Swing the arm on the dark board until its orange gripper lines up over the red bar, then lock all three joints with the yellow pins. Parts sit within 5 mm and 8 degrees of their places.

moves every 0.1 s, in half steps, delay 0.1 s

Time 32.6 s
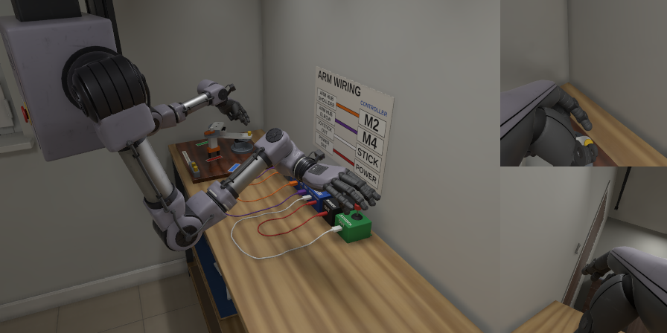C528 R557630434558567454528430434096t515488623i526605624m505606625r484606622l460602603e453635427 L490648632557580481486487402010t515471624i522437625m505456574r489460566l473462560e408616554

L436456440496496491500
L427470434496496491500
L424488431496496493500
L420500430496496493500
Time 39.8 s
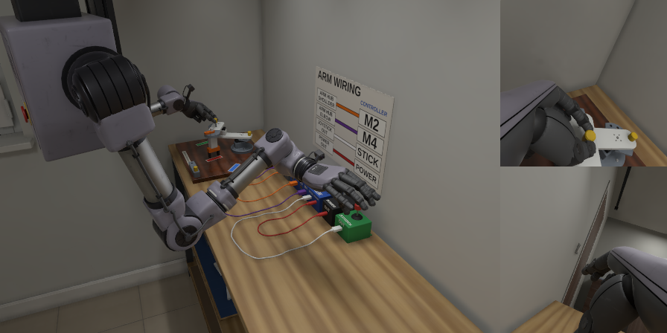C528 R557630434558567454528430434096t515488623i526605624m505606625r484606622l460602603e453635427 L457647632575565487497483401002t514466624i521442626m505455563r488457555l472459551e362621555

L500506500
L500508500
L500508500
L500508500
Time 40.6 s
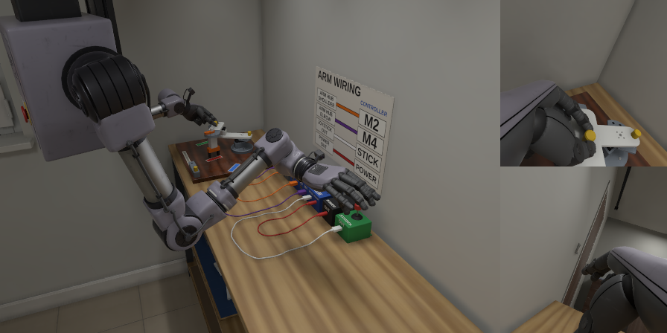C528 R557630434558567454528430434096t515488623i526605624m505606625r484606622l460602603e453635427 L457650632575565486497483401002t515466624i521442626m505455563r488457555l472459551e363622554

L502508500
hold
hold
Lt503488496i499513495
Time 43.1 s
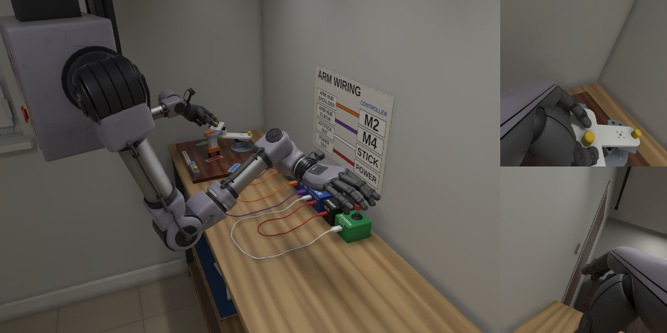C528 R557630434558567454528430434096t515488623i526605624m505606625r484606622l460602603e453635427 L457650632575565487497483401013t515473624i522433625m505457574r489460566l473462560e363622554

L495450485498496500500t500497499i500504499m500500501r500501500l500500499
L491446467500494500500t499503501i500498501r500500501l500500501
L483466443500494500500
L476490420500494500500
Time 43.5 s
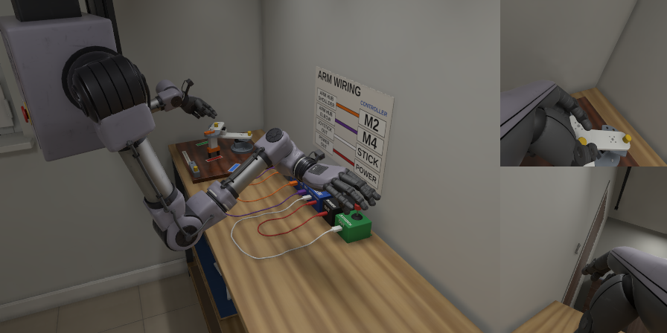C528 R557630434558567454528430434096t515488623i526605624m505606625r484606622l460602603e453635427 L456640628576565489500483401008t515470624i522437625m505457574r489460566l473462559e358620555

L472514407500494500500
L471528405498494500500
L471538405499494498500
L469544404500494500500
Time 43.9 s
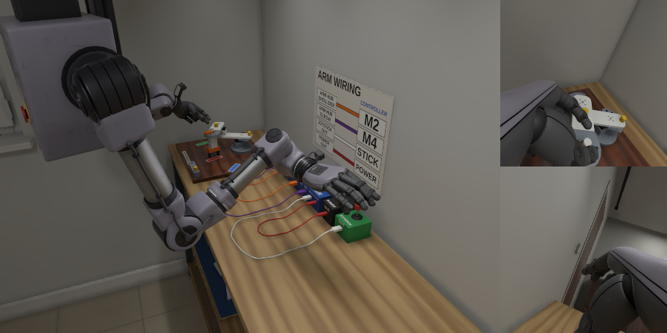C528 R557630434558567454528430434096t515488623i526605624m505606625r484606622l460602603e453635427 L451641611576565493505483402012t515473625i522435626m505457574r489460566l473462560e348623545

L470550409500496500500
L471554411498496500500
L472562417498496500500
L474570426500496500500
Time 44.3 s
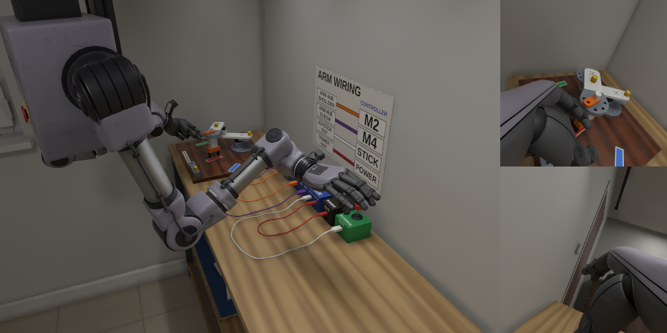C528 R557630434558567454528430434096t515488623i526605624m505606625r484606622l460602603e453635427 L444651591576565496509483402012t515473625i522435626m505457574r489460566l473462560e342629523

L480576444500496500500
L487576460500496500500
L493564478500496500500
L498548491
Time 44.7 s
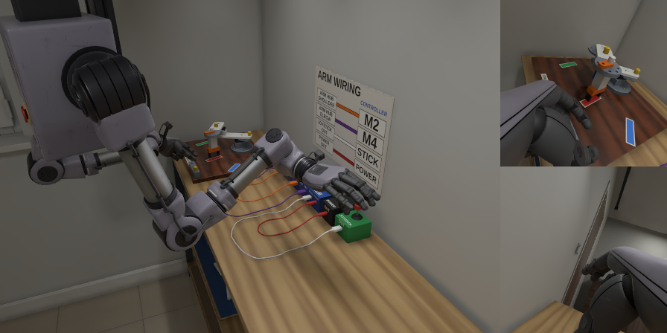C528 R557630434558567454528430434096t515488623i526605624m505606625r484606622l460602603e453635427 L440666579576565499513483402012t515473625i522435626m505457574r489460566l473462560e343632502

L500536500
L500528502
L500516500
hold
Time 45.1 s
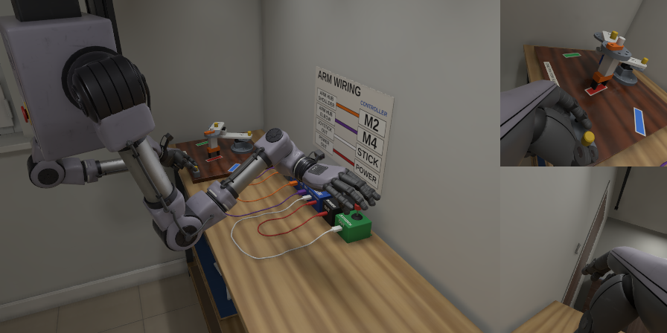C528 R557630434558567454528430434096t515488623i526605624m505606625r484606622l460602603e453635427 L439675578576565499513483402012t515473625i522435626m505457574r489460566l473462560e345632500

L500500500
hold
Lt500496500i500502500
Lt500493500i499505500
Lt500493500
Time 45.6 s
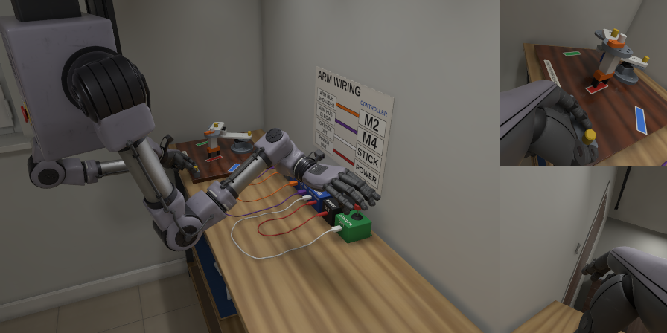C528 R557630434558567454528430434096t515488623i526605624m505606625r484606622l460602603e453635427 L439676577576565499514483402009t515471625i522436626m505457574r489460566l473462560e345632500

Lt500494500i499505500
Lt501498499i500502499
Lt501493497i499507497m500500499r500500499l500500499
Lt502487495i499513495m500500497r500500497l500500497
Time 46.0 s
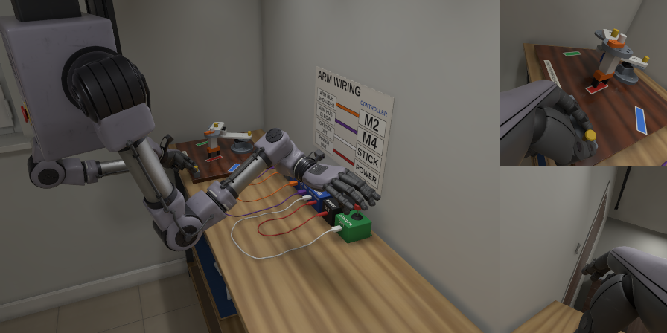C528 R557630434558567454528430434096t515488623i526605624m505606625r484606622l460602603e453635427 L439675577576565499514483402004t515466625i522439626m505457574r489460566l473462560e345632500

Lt502484494i499515494
Li499515494m500500497r500500497l500500497
Lt503486496m500500497r500500497
Lm500500497r500500497l500500498
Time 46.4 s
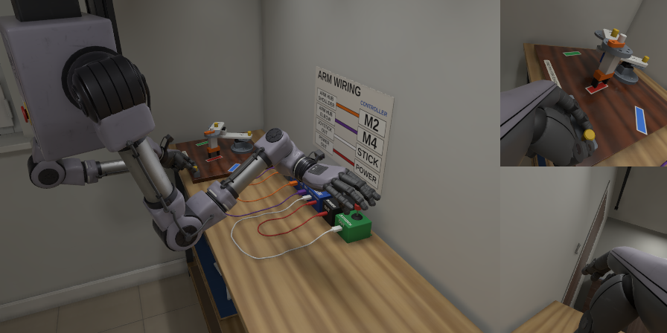C528 R557630434558567454528430434096t515488623i526605624m505606625r484606622l460602603e453635427 L439676577576565499514483402001t513464623i522440625m505456571r489460563l473462556e345632500

Lm500500497r500500497l500500498
hold
Lt504486495m500500497r500499497l500499498
L500494500
L500484500m500500497r500499498l500499498
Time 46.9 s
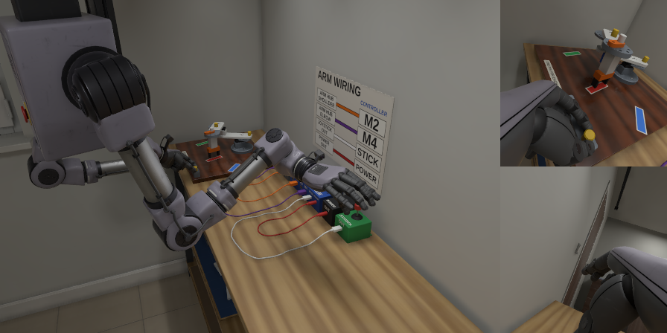C528 R557630434558567454528430434096t515488623i526605624m505606625r484606622l460602603e453635427 L439675577576565499514483402001t513464624i522440625m505456566r488459558l473462553e345632500

L500476500
L500472502i499515494m500499498r500499499l500499499
L500468502
L501460504
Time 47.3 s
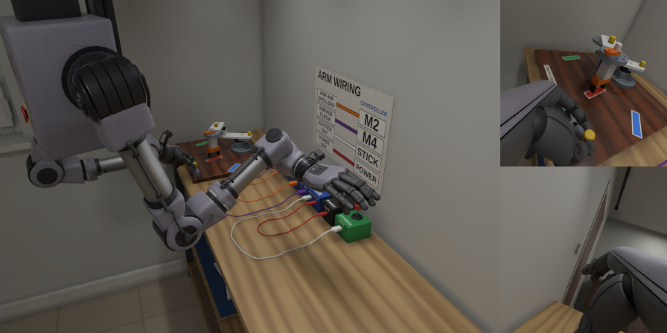C528 R557630434558567454528430434096t515488623i526605624m505606625r484606622l460602603e453635427 L439670578576565499514483402001t513464624i522440625m505456563r488458556l472461551e344632500

L505446515
L511432531
L518428556
L523432575
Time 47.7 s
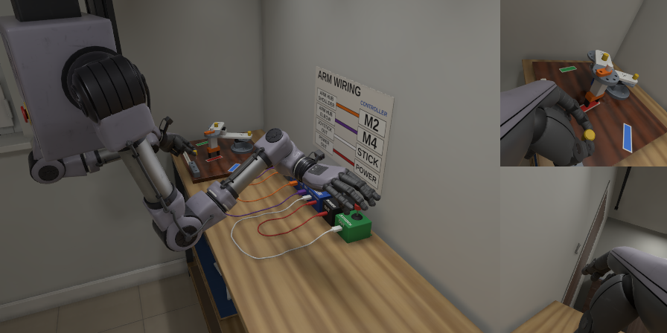C528 R557630434558567454528430434096t515488623i526605624m505606625r484606622l460602603e453635427 L441658582576565499514483402001t513464624i522440625m505455563r488458556l472460551e343631506

L525438588
L525442588
L522444583
L520450572t505486495r500499499l500499499
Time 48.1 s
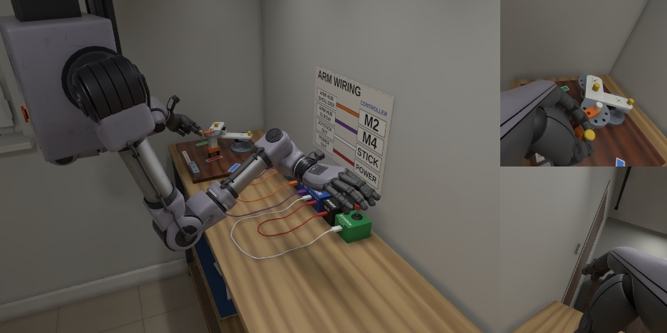C528 R557630434558567454528430434096t515488623i526605624m505606625r484606622l460602603e453635427 L446645600576565499513483402001t513464624i522440625m505455563r488458556l472460551e344628529

L514470555
L509492539
L506514520
L503522507
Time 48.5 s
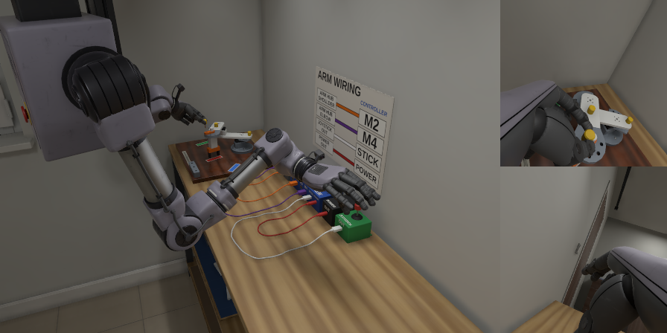C528 R557630434558567454528430434096t515488623i526605624m505606625r484606622l460602603e453635427 L449640611576565499513483402001t514464624i522440625m505455563r488457555l472459550e347624543

L500518500
L498508500500498498500
hold
L500500500500500500500
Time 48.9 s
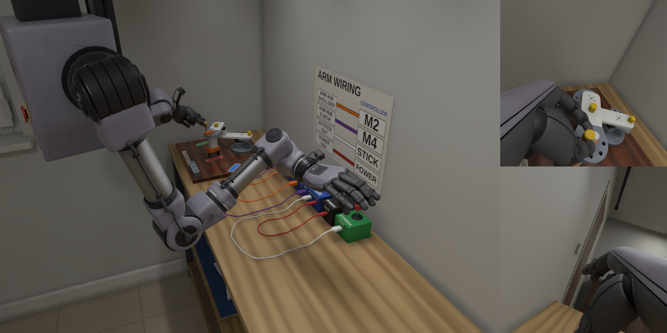C528 R557630434558567454528430434096t515488623i526605624m505606625r484606622l460602603e453635427 L449643611577564500514483403001t514464624i522440625m505455563r488457555l472459550e349625541

hold
hold
hold
L500502498
L501504496
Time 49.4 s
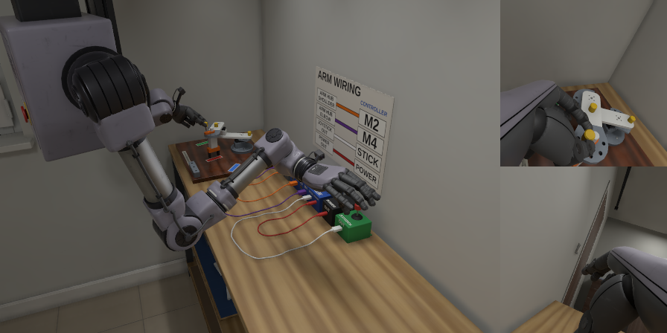C528 R557630434558567454528430434096t515488623i526605624m505606625r484606622l460602603e453635427 L449643611577564499514483402001t514464624i522440625m505455563r488457555l472459550e349625541

L501506496
L500506498
L500506500
L500506500
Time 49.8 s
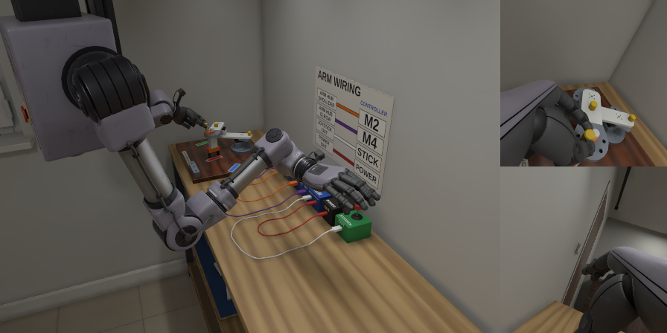C528 R557630434558567454528430434096t515488623i526605624m505606625r484606622l460602603e453635427 L449644611577564499514483402001t514464624i522440625m505455563r488457555l472459550e349626540

L500506500
L500506500
L500506500
L502508499
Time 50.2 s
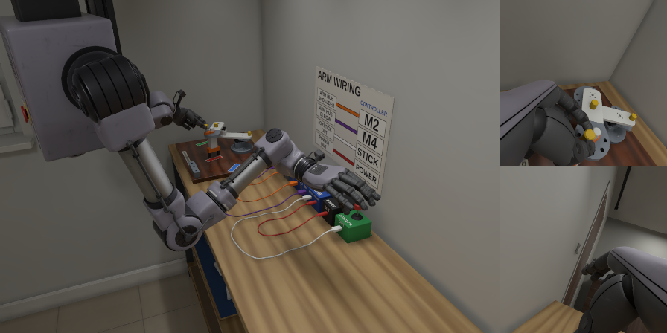C528 R557630434558567454528430434096t515488623i526605624m505606625r484606622l460602603e453635427 L449646611577564499514483402001t514464624i522440625m505455563r488457555l472459550e349626540

L502510499
L500510498
L500510500
L500510500
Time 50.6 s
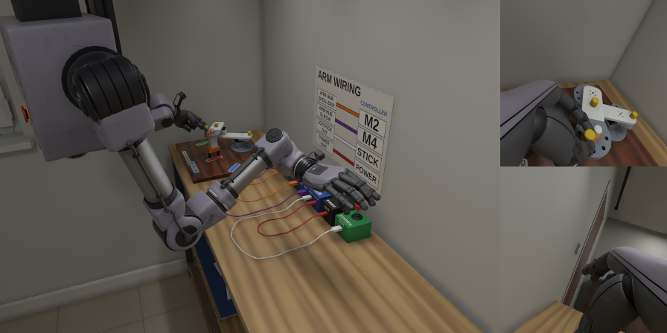C528 R557630434558567454528430434096t515488623i526605624m505606625r484606622l460602603e453635427 L449647611577564499514483402001t514464624i522440625m505455563r488457555l472459550e350627539

L500510500
L500508502
L500506502
hold
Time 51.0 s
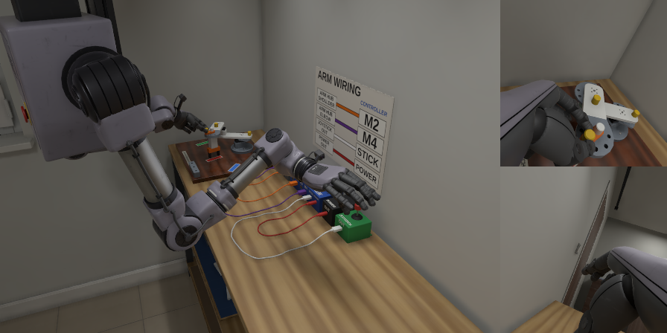C528 R557630434558567454528430434096t515488623i526605624m505606625r484606622l460602603e453635427 L449649611577564499514483402002t514464624i522440625m505455563r488457555l472459550e350628538

hold
Lt502493498i499508497
Lt499500500i500501500
Lt500501500i500499500
hold
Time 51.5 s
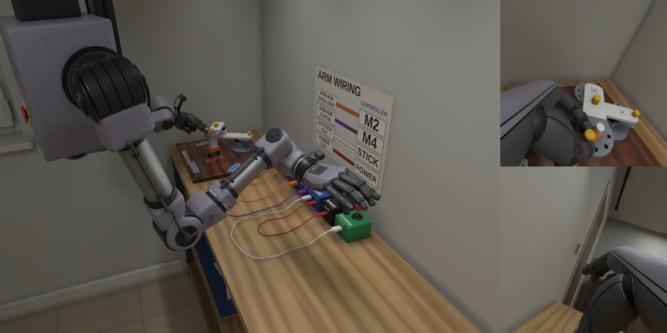C528 R557630434558567454528430434096t515488623i526605624m505606625r484606622l460602603e453635427 L449649611577564499514483402003t514465624i522440625m505455563r488457555l472459550e351628538

Lt501500500i500499500
Lt500501500i500499500
Lt500505500i500495500m500500501r500500501
Lt500509500i500493500m500501505r500502505l500501504
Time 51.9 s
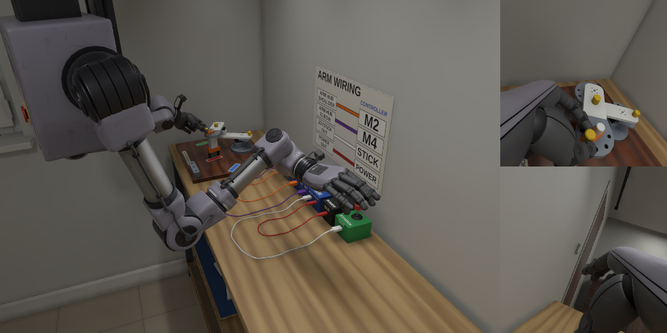C528 R557630434558567454528430434096t515488623i526605624m505606625r484606622l460602603e453635427 L449650611577564499514483402005t515467624i522438625m505455563r488457555l472459550e351628538

Lt500507500i500495500m500500506r500501505
Lm500500506r500501505l500501504
Lm500500506r500501505l500501504
Lt501501500r500501504l500501504
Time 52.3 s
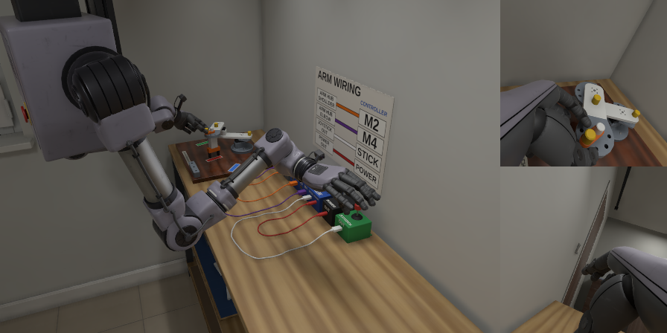C528 R557630434558567454528430434096t515488623i526605624m505606625r484606622l460602603e453635427 L449650611577564499514483402016t514475624i522432625m505456569r488458561l472461554e351628538

Lm500500503r500501503l500501504
Lr500501502l500501502
hold
hold
L500492500
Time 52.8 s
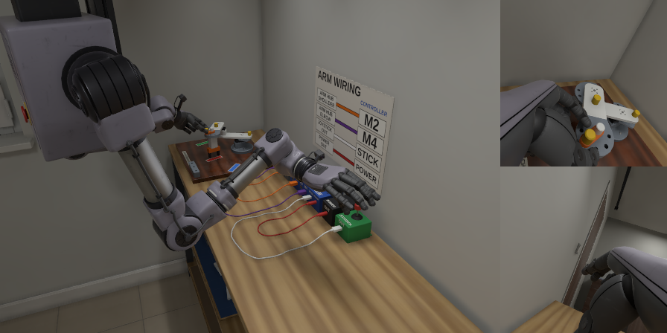C528 R557630434558567454528430434096t515488623i526605624m505606625r484606622l460602603e453635427 L449650611577564499514483402016t515475624i522432625m505456574r489460566l473462559e351628538

L500480500
L500468502
L501458504
L500442516
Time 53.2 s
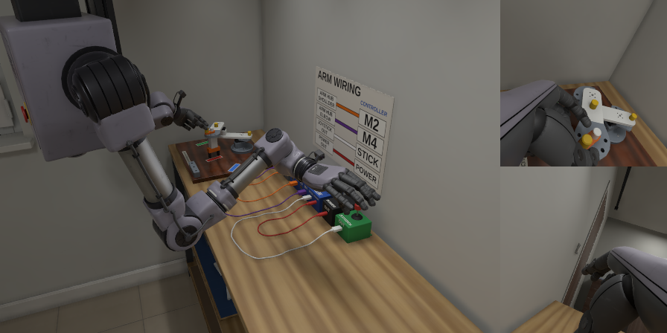C528 R557630434558567454528430434096t515488623i526605624m505606625r484606622l460602603e453635427 L449645611577564499514483403017t515475624i522432625m505456574r489460566l473462559e350627539

L501430531
L500428543
L499434547
L501450541
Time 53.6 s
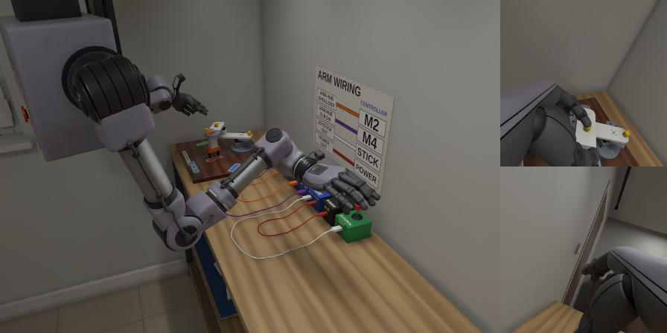C528 R557630434558567454528430434096t515488623i526605624m505606625r484606622l460602603e453635427 L449631618577564499514483402017t515475624i522432625m505456574r489460566l473462559e348619551

L499468531
L501484515
hold
L500500500
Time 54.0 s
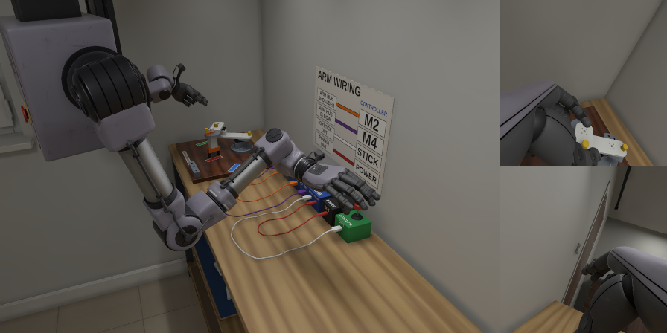C528 R557630434558567454528430434096t515488623i526605624m505606625r484606622l460602603e453635427 L449624623577564499514483402017t515475624i522432625m505456574r489460566l473462559e347613559

hold
hold
hold
hold
